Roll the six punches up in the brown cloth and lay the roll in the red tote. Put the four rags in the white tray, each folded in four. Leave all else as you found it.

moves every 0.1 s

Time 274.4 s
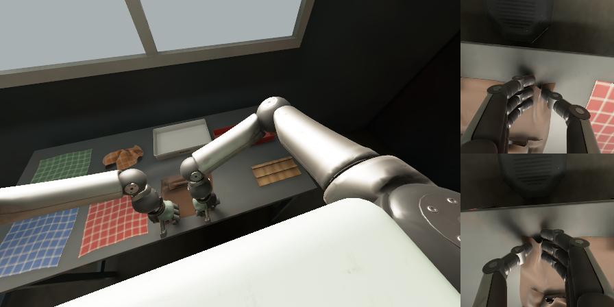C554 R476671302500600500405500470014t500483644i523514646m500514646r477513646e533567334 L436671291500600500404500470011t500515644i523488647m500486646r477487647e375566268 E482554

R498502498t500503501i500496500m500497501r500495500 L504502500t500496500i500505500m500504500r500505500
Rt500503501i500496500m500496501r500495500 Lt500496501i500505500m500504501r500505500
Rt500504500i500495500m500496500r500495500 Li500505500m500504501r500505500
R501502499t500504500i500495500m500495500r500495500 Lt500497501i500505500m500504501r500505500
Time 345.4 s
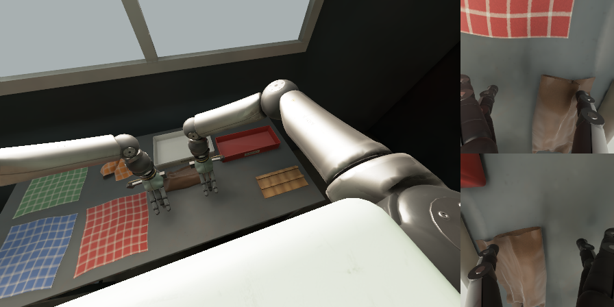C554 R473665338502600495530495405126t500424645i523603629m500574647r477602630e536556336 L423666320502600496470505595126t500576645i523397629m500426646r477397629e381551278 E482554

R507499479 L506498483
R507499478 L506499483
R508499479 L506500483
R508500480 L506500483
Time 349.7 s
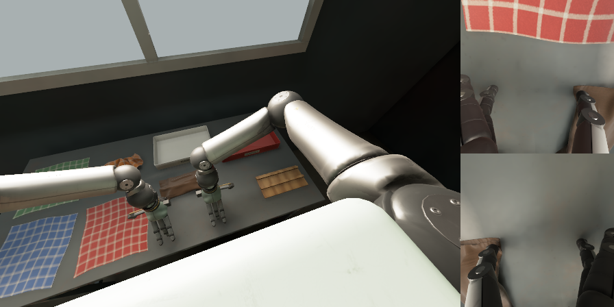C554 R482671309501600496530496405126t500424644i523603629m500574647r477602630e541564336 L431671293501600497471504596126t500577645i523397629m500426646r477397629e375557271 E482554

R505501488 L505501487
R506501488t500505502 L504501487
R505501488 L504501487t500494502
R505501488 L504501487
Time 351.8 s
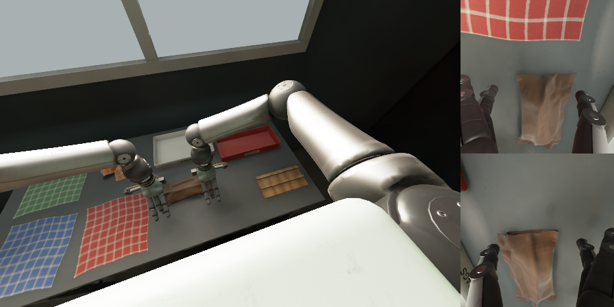C554 R475663332501600499529499404126t500425645i523603629m500574647r477602630e541557337 L424663316501600499471501596126t500576645i523397629m500426646r477397629e377551274 E482554

R492497527 L491498527
R494498521 L493498521
R497498514501500501500 L496498514
hold
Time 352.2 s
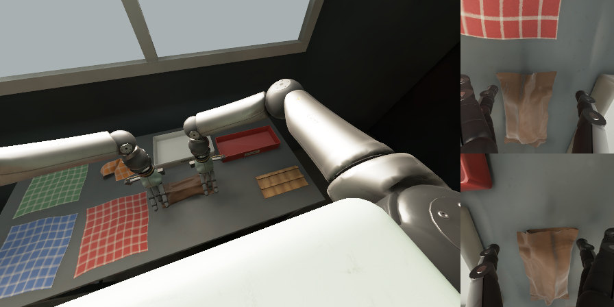C554 R473662340500600500529500404126t500425645i523603629m500574647r477602630e539556337 L421663324501600499471501596126t500576645i523397629m500426646r477397629e380551277 E482554

R501499500
hold
L500499499
hold
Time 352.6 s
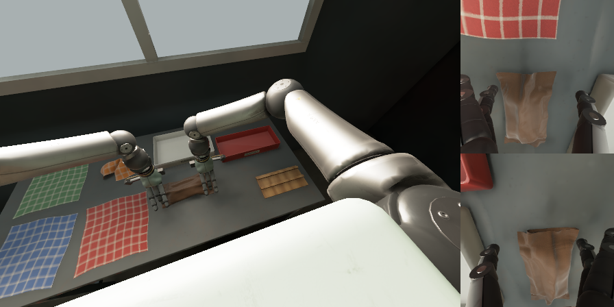C554 R473662340500600500529500404126t500425645i523603629m500574647r477602630e539556337 L421663324500600499471501596126t500576645i523397629m500426646r477397629e380551277 E482554

hold
R501500499 L501500500
R501500499
hold
L500499499
hold
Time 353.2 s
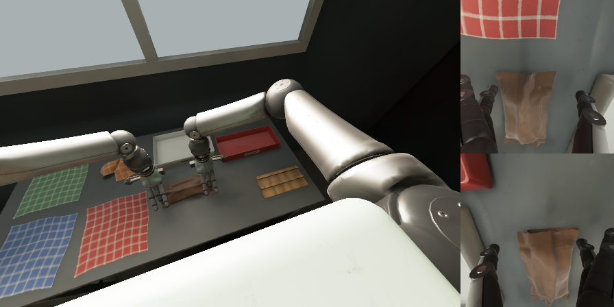C554 R473662340500600500529500404126t500425645i523603629m500574647r477602630e539556337 L421663324500600499471501596126t500576645i523397629m500426646r477397629e380551277 E482554

Rt500501500m500498500r500501499 Lt500498500m500502500
R500500500t500505500m500494500 Lt500494500m500506500
Rt500508500m500491500 L501500499t500491500m500509500
Rt500510500m500490500 Lt500489500m500510500
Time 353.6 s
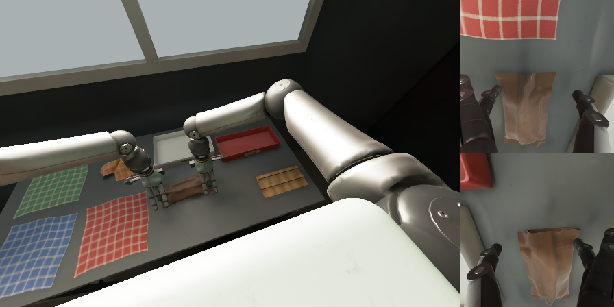C554 R473662340500600500529500404118t500431646i523603629m500567647r477601631e538556337 L421663324500600499471501596118t500569645i523397629m500434647r477397629e380551277 E482554

R500500500t500510499m500490499 L500500500t500489500m500510500
Rt500508499m500490499 L500500500t500491500m500510500
Rt500507500m500489500 Lt500493500m500511500
R501500499t500506500m500489500 L501500499t500494500m500511500
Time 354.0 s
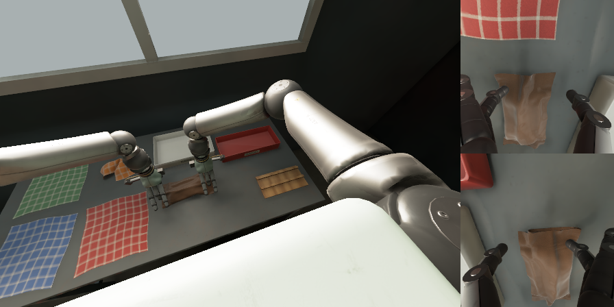C554 R473663340500600500529500404096t500440645i523603629m500554646r477601631e538556337 L421663324500600499471501596095t500559645i523397629m500446647r477397629e380551277 E482554

R500500500t500507500m500489500 L501500499t500494500m500511500
R500500500t500507500m500488500 L500500499t500493500m500511500
R500500500t500508499m500488500 L500500500t500493500m500512500
Rt500508499m500488500 L500500500t500492500m500512500
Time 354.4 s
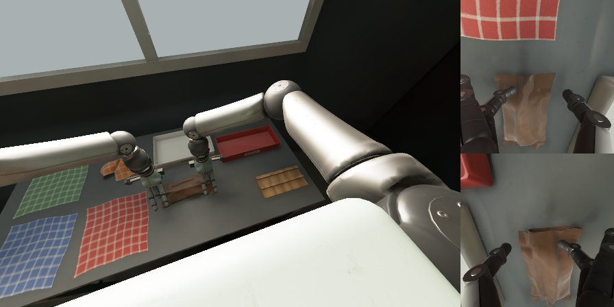C554 R472663341500600500529500404075t500448645i523603629m500540647r477601631e538557337 L420664324500600499471501596075t500552646i523397629m500459647r477397629e380551277 E482554

R500500500t500509500m500488500 L501500499t500491500m500512500
Rt500509500m500488500 L501500499t500491500m500512500
R500500500t500509500m500488500 L500500499t500491500m500512500
Rt500509500m500495500 L500500500t500492500m500505500
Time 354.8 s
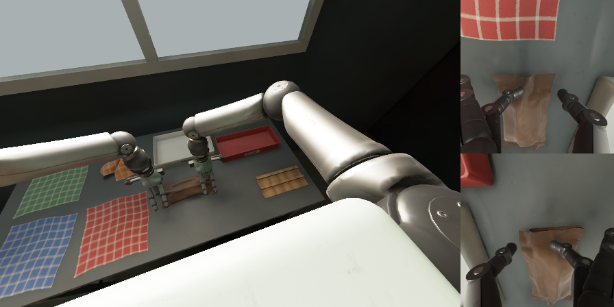C554 R472663341500600500529500404052t500457645i523603629m500527647r477601631e537557336 L420664324500600499471501596053t500543646i523397629m500473647r477397629e380552277 E482554

R501501499t500510500m500495500 Lt500491500m500505500
R500501499t500511500m500497500e495498499 L501500499t500490500m500503500
R500500500t500512500 L501501499t500489500
R500499500t500512500 Lt500488499
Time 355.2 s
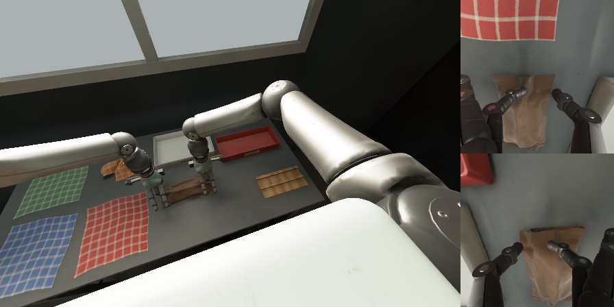C554 R471664341500600500529500404039t500467645i523603629m500524647r477601631e536557336 L420665324500600499471501596041t500534646i523397629m500476647r477397629e380552277 E482554

R500500500t500507498i500498501m500487496r500501499 Lt500492498i500502501m500513496r500502501
R500500500t500501500i500499500m500499500r500502498 L500500500t500498499i500500499m500501500r500500499
Rt500502500i500500499m500502501 Lt500497500i500499500r500499499
R501500500t500502501i500502499m500506502 Lr500498499
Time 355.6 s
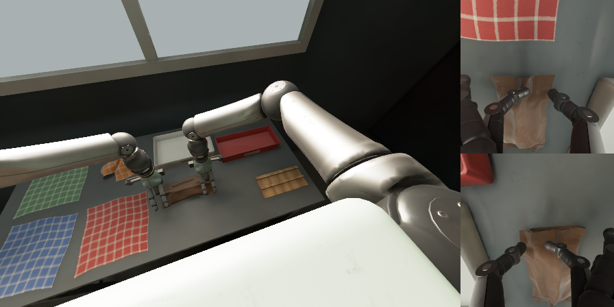C554 R471664341500600500529500404030t500473645i523601629m500521646r477601631e536557336 L420665325500600499471501596030t500527645i523398629m500479646r477397629e380552277 E482554

R500500500i500501500r500503497 L501500499
R500501500 Lt500498500
Ri500499501 L500500500m500499500
L500500500
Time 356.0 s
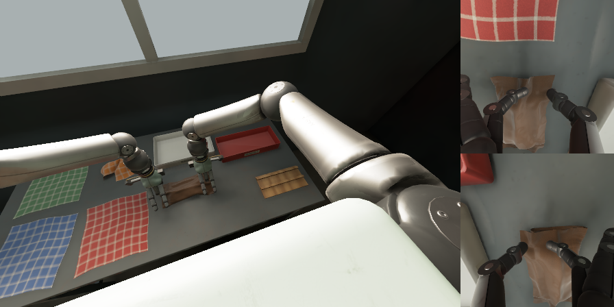C554 R471665342500600500529500404030t500475645i523602629m500523647r477601631e535557336 L420666325500600499471501596030t500525645i523397629m500477647r477397629e380553278 E482554

R500500500
L501500499
R500500500 L500501499
hold
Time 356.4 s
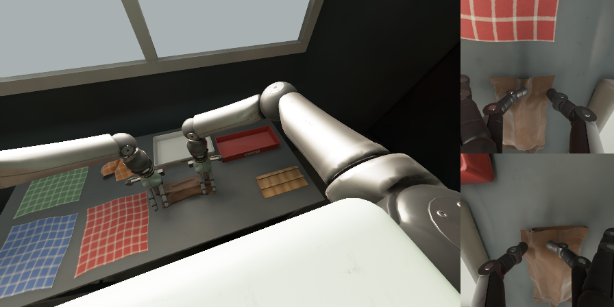C554 R470665342500600500529500404030t500475645i523603629m500523647r477601631e535557336 L419667325500600499471501596030t500525645i523397629m500477647r477397629e380553278 E482554

R500500499
L501499500
hold
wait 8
L502499499
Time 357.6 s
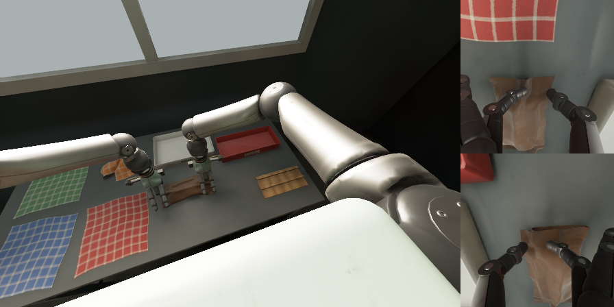C554 R470666342500600500529500404030t500475645i523603629m500523647r477601631e535557336 L419667325500600499471501596030t500525645i523397629m500477647r477397629e380553278 E482554

hold
hold
hold
R502504499 L501504497
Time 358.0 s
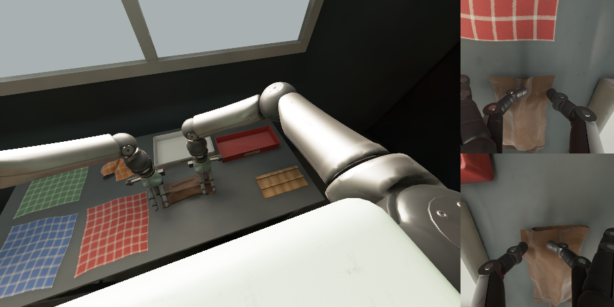C554 R470666342500600500529500404030t500475645i523603629m500523647r477601631e535557336 L420667325500600500471501596030t500525645i523397629m500477647r477397629e380553278 E482554

R502508499 L501509496
R502510499 L501511497
R502509499 L501508499501500500500
L501505499
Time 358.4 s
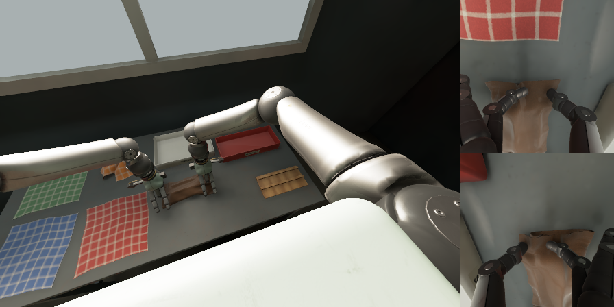C554 R471670342500600500529500404030t500475645i523603629m500523647r477601631e534560335 L420671324501600500471500596030t500525645i523397629m500477647r477397629e381556278 E482554

R501501499
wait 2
L501499500
hold
R500501499 L501501500
R501503499 L501503499
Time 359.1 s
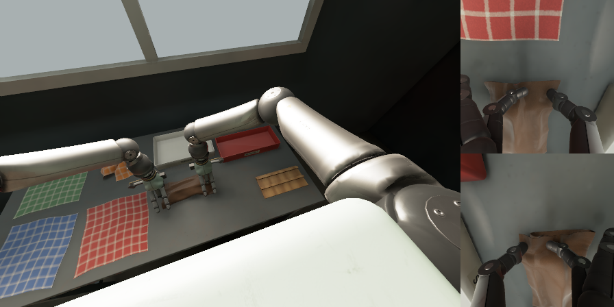C554 R471670342500600500529500404030t500475645i523603629m500523647r477601631e534561335 L420672324501600500471500596030t500525645i523397629m500477647r477397629e381556278 E482554

R501504499 L501504499
R501504500 L501504499
hold
L500502500
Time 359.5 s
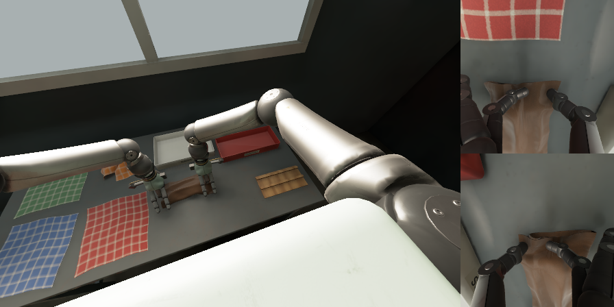C554 R470671342500600500529500404029t500475645i523603629m500522646r477601631e533561336 L420672325501600500470500596029t500525645i523397629m500478645r477397629e381557279 E482554

Rm500502501 Lm500498502
hold
L501502499m500498502
Lm500498502
Rm500502502
Lm500497502
Rt500502500m500501502r500502498 Lt500498500m500500501
Rt500506500m500497501 Lt500495500m500504501
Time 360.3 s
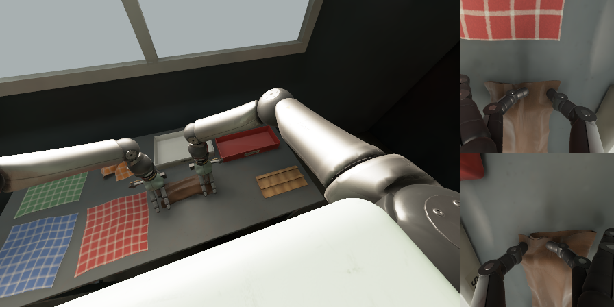C554 R470671342500600500529500404029t500475645i523603629m500522646r477601631e533561336 L420672325501600500471500596029t500525645i523397629m500478646r477397629e381557279 E482554

R501502499m500496501 L501502499
Rt500505500 Lt500495500m500504501
Rt500505500m500496501 Lt500495500m500504501
Rt500505500m500496501 L500501500t500495500m500504501
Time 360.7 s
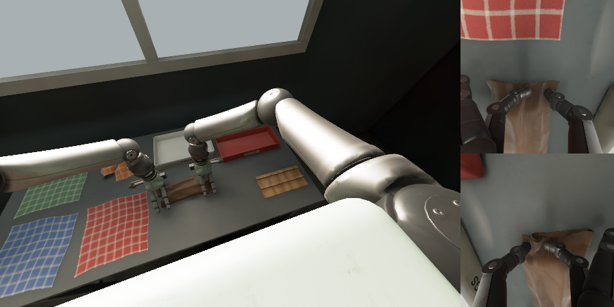C554 R470671342500600500529500404019t500481645i523603629m500518646r477600632e533561335 L420672324501600500471500596018t500519645i523397629m500484646r477397629e381557278 E482554

Rt500505500m500496501 Lt500495500
Rt500505500m500496501 L500502499t500495500m500504501
Rt500505500m500496501 Lt500495500m500504500
Rt500505500m500496501 Lt500495500
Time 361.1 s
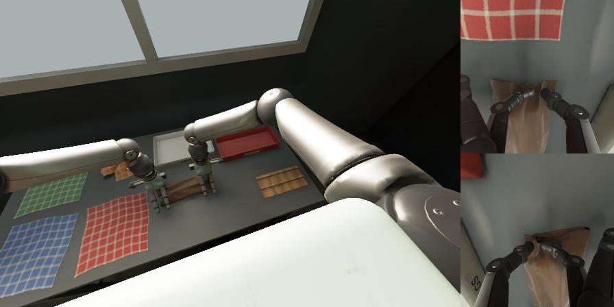C554 R470671342500600500529500404008t500486645i523603629m500512646r477600632e533561335 L420672324501600500471500596007t500514645i523397629m500489646r477397629e381557278 E482554

Rt500506500m500496501 Lt500495500m500503501
Rt500506499m500495500 Lt500495500m500503501
Rt500506499m500499500 Lt500495500m500500501
Rt500507499m500501500 Lt500494499m500498500
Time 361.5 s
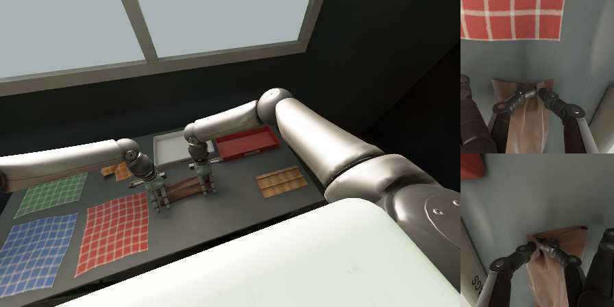C554 R470671342500600500529500404002t500490646i523603629m500510647r477600632e533561336 L420672324501600500471500596003t500510646i523397629m500490646r477397629e381557278 E482554

Rt500506498m500492497r500502498 Lt500494499
Rt500515492i500497502m500477489r500499500 Lt500493499
Rt500523486i500494505m500465479r500497503 Lt500498499
Rt500525484i500492507m500463475r500495504 L501502498t500490495i500503503m500514494r500502501
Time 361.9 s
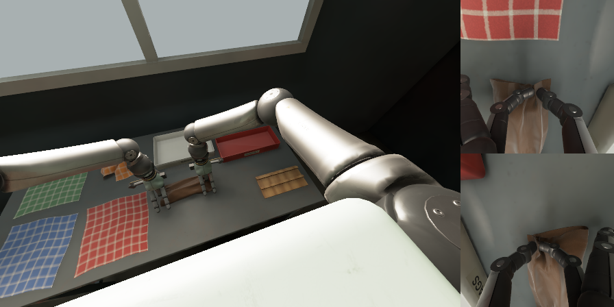C554 R470671342500600500529500404000t500491645i523597634m500509646r477596635e534561335 L420672325501600500470500596002t500508645i523397629m500488646r477397629e381556278 E482554

Ri500493505m500464476r500495504 Lt500482490i500505504m500528486r500505504
Ri500495503r500494504 Lt500475484i500506505m500536477r500506505
Ri500496503 Lt500476485i500506505m500535478r500506505
R502502498i500494504r500496502 Li500506505r500506505
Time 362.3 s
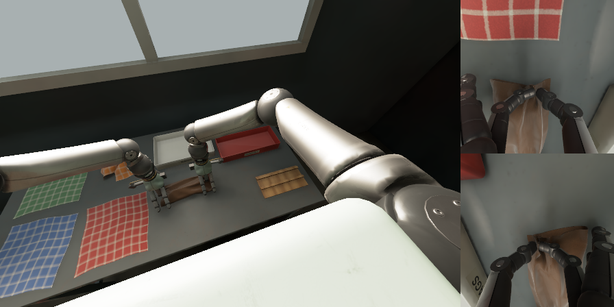C554 R470671342500600500529500404000t500492645i523591639m500508646r477590639e534561335 L420672324501600500470500596000t500507645i523404634m500490645r477404634e381557278 E482554

Ri500493504r500495503 L501502498i500507505r500506505
R502503498i500497502r500494504 Li500507505r500507505
Ri500498501r500493504 Li500507504r500507504
Ri500498501r500496502 Li500507504r500504503
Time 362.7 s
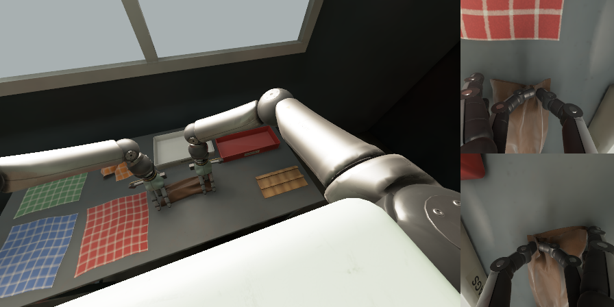C554 R470671342500600500529501404000t500491645i523586642m500508645r477584643e534561335 L420672325500600500470500596000t500507645i523412640m500490645r477412640e381557278 E482554

Ri500499501 Li500507504r500505503
R502502499i500498501m500464477r500498501 L501503499i500507504r500505503
Ri500499500r500497501 Li500507503r500502501
R502503498i500502499 L501502498r500501501
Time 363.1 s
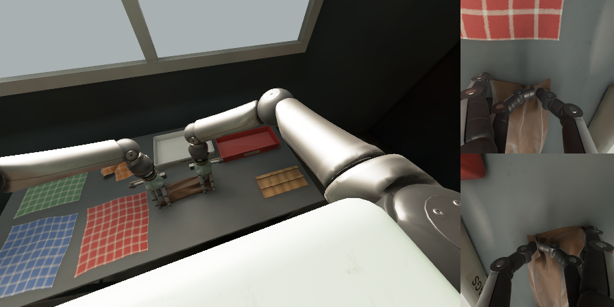C554 R470671342500600500529500404000t500492645i523583643m500508645r477581644e534561335 L420672325500600500470500596000t500507645i523420644m500490645r477415642e381557278 E482554

Ri500500499 Li500503501r500502501
Ri500499500r500498501 Li500501501r500501500
Rt500525485i500499500r500498501 Lr500498499
Ri500497501 Lr500500499
Ri500496502 Lr500502501
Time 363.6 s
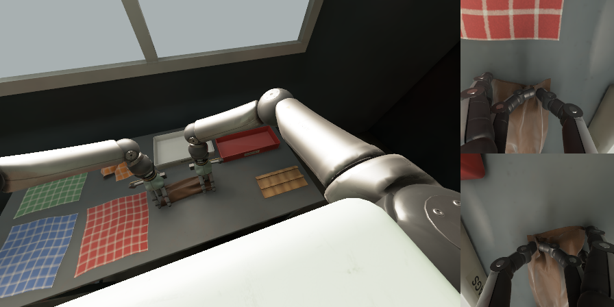C554 R470671342500600500529501404000t500491645i523583643m500508645r477578645e534561335 L420672325500600500470500596000t500507645i523422645m500490645r477414642e381557278 E482554

R502502499 Lr500501500
Ri500496502 Lr500503501
hold
Lr500504502
Lr500504502
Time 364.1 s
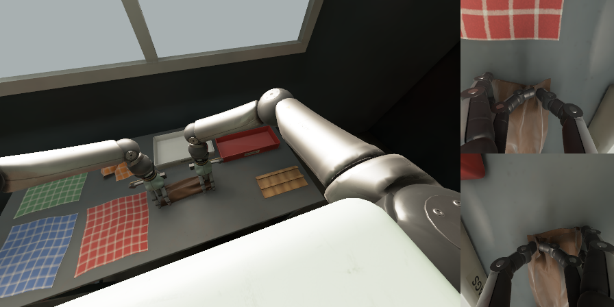C554 R470671342500600500529500404000t500491645i523578645m500508645r477578645e534561335 L420672325500600500470500596000t500507645i523422645m500490645r477420644e381557278 E482554

Lr500503501
hold
hold
R502499497 L501498497
R503495496 L501495496
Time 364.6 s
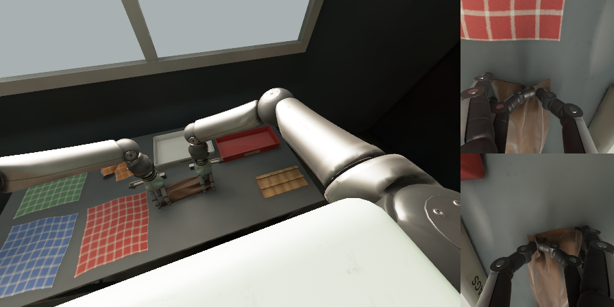C554 R471671342500600500529500404000t500491645i523578645m500508645r477578645e534561335 L420672324501600500471500596000t500507645i523422645m500490645r477423645e381556278 E482554

R503492496 L502492496
R502490496 L502490496
R502490496 L502490496
R502490496 L502490496
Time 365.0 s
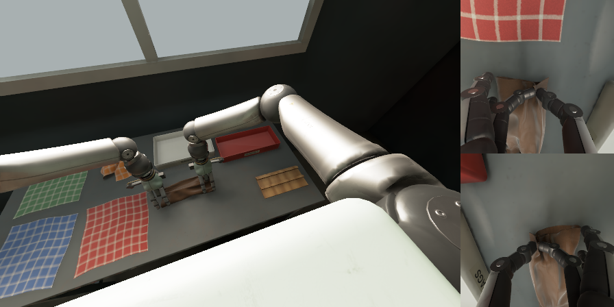C554 R471667340500600500529500404000t500492645i523578645m500508645r477578645e535559336 L420668323500600500470500596000t500507645i523422645m500490645r477423645e379554276 E482554

R502491496 L502491496
R502492497 L502492497
R502495498 L501494498
hold
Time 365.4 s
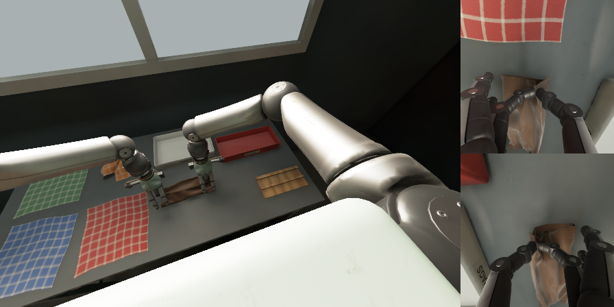C554 R471665339500600500529500404000t500492645i523578645m500508645r477578645e536557336 L420665322500600500471500596000t500507645i523422645m500490645r477423645e378553276 E482554

R501499499
hold
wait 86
R502498496 L503498496
R503497493 L504497493
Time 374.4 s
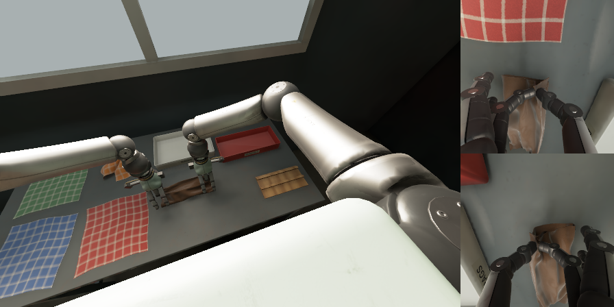C554 R472664339500600500529500404000t500491645i523578645m500508645r477578645e537557336 L421665321501600500471500596000t500507645i523422645m500490645r477423645e378553275 E482554

R504496492 L503497492
R504496492 L503497492
R503497492 L503497492
R503497492 L503497493
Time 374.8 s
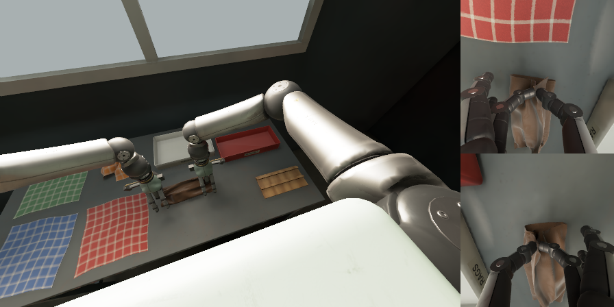C554 R472663336500600500529500404000t500492645i523578645m500508645r477578645e538557337 L422664318501600500470500596000t500507645i523422645m500490645r477423645e377552274 E482554

L502498495
hold
L501499499
hold
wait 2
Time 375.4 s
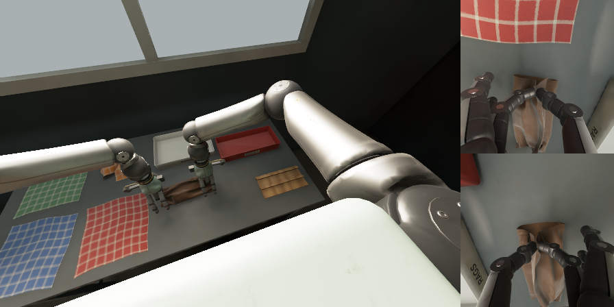C554 R473663335500600500529500404000t500492645i523578645m500508645r477578645e538557337 L422664317501600500471500596000t500507645i523422645m500490645r477423645e377552274 E482554

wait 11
R502497496 L502497496
R503494493 L503494494
R503492492 L503493493
R504493491 L503494493
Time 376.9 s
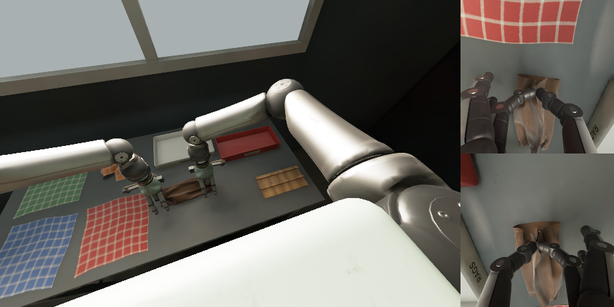C554 R473661333500600500529500404000t500492645i523578645m500508645r477578645e539556337 L422662315500600500470500596000t500507645i523422645m500490645r477423645e376552273 E482554

R504493491 L504494493
R503493492 L503494493
R503493492 L503494493
R503494491 L503494493
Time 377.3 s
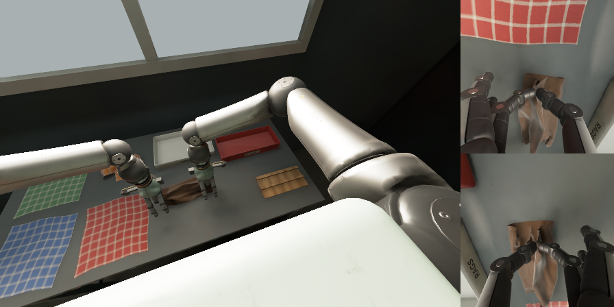C554 R474658329500600500529500404000t500492645i523578645m500508645r477578645e540555337 L423660312501600500470500596000t500507645i523422645m500490645r477423645e375551271 E482554

R504494491 L503494492
R504494491 L503495492
R504493491 L503495492
R504494491 L504495492
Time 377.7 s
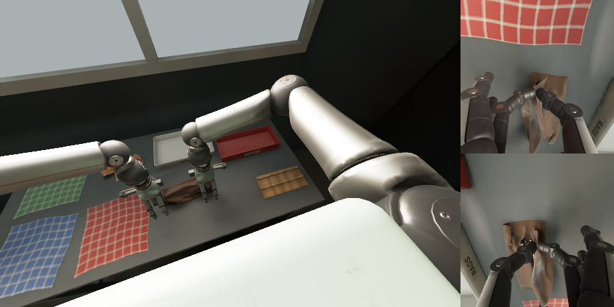C554 R476656326500600500529500404000t500492645i523578645m500508645r477578645e541554338 L424658309500600500471500596000t500507645i523422645m500490645r477423645e373550270 E482554

R503494491 L503495493
R503495492 L503495493
R502497495
hold
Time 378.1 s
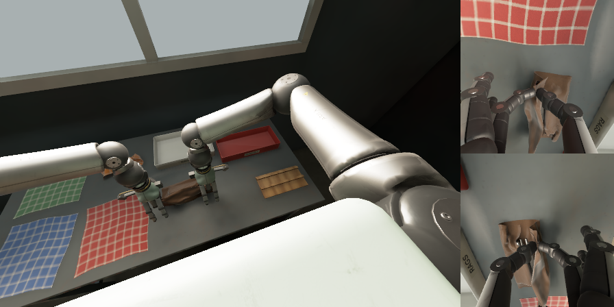C554 R476654323500600500529500404000t500492645i523578645m500508645r477578645e542553338 L425657307501600500470500596000t500507645i523422645m500490645r477423645e373549269 E482554

R501499499 L501499499
hold
hold
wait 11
R500496501 L501497500
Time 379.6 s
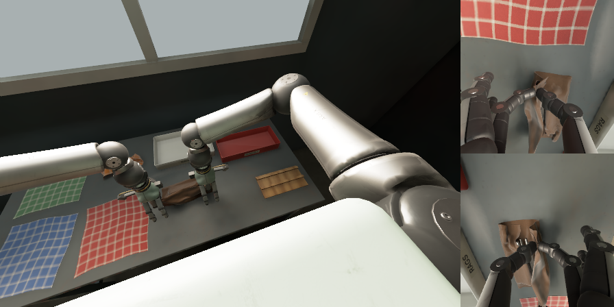C554 R476654323500600500529500404000t500492645i523578645m500508645r477578645e542553338 L425657307500600500471500596000t500507645i523422645m500490645r477423645e373549269 E482554

R500494503 L501495501
R500493504 L501493501
R500493504 L500493501
R499492504 L500493501
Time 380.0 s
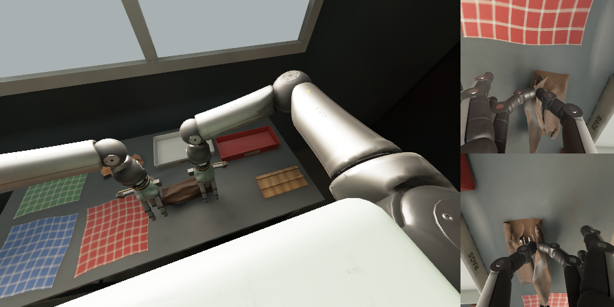C554 R476651325500600500529500404000t500492645i523578645m500508645r477578645e542551338 L425654308500600500471500596000t500507645i523422645m500490645r477423645e373548269 E482554

R499492503 L500494501
R500492503 L501494501
R500492504 L501493501
R500493504e499489500 L501493501
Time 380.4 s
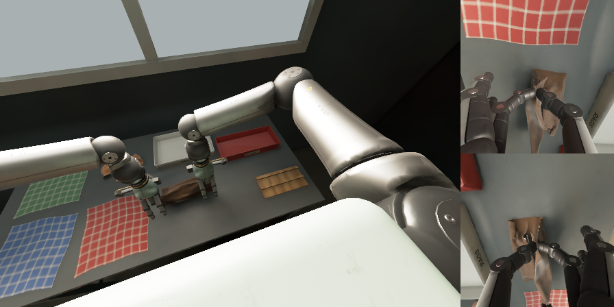C554 R475649326500600500529500404000t500492645i523578645m500508645r477578645e542549338 L425652308500600500471500596000t500507645i523422645m500490645r477423645e372547269 E482554

R500493503e497488500 L500494501e501495503
Re496493501
R500498500 L501498500
hold
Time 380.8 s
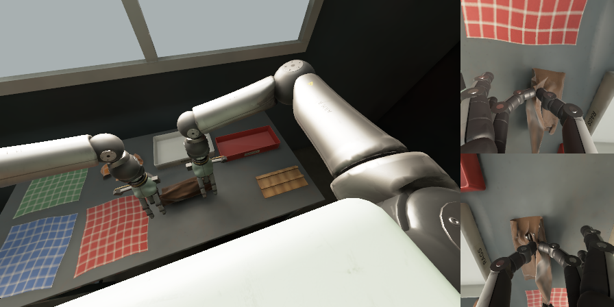C554 R475647328500600500529500404000t500492645i523578645m500508645r477578645e541546338 L425650309501600500471500596000t500507645i523422645m500490645r477423645e373545269 E482554

hold
hold
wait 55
R501495500 L501495500
R501492501 L501492500
